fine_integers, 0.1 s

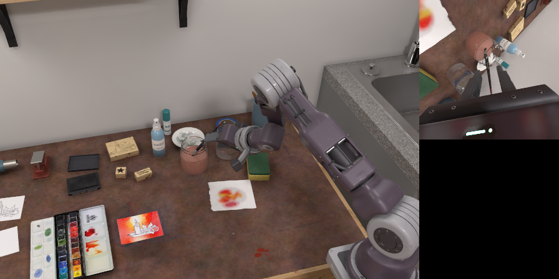R 658 181 139, 74 34 -58, 8 81 58, 36. Camera -277 442 973, 74 -19 -65, -25 -97 0
65778,18093,13893,4103,22337,6755,3603

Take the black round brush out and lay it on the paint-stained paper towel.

68263,18510,12591,4218,22347,7074,3303
